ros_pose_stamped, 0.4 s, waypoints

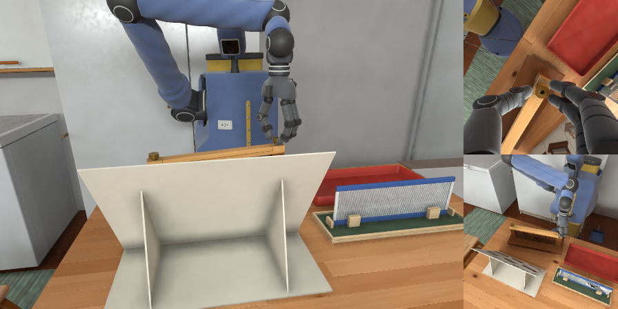R 564 121 1043, -1 -1 -100, 74 67 -1, 31, tips 0 -28 176, 15 26 178, -15 26 178. Base. Camera 1411 -6 1283, -94 -1 -33, -1 100 -2
pose: {position: {x: 0.5636, y: 0.1211, z: 1.0433}, orientation: {x: -0.403, y: -0.915, z: 0.005, w: 0.001}}
gripper: {position: 0.0308}
thumb: {thumb_x: 0.0000, thumb_y: -0.0276, thumb_z: 0.1761}
index: {index_x: 0.0152, index_y: 0.0256, index_z: 0.1781}
middle: {middle_x: -0.0152, middle_y: 0.0258, middle_z: 0.1781}
base: {forward: 0.0000, left: 0.0000, turn_left: 0.000}

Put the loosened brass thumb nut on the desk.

pose: {position: {x: 0.5631, y: 0.1213, z: 1.0429}, orientation: {x: -0.425, y: -0.905, z: 0.005, w: 0.002}}
gripper: {position: 0.0164}
thumb: {thumb_x: 0.0000, thumb_y: -0.0190, thumb_z: 0.1768}
index: {index_x: 0.0152, index_y: 0.0173, index_z: 0.1781}
middle: {middle_x: -0.0152, middle_y: 0.0174, middle_z: 0.1782}
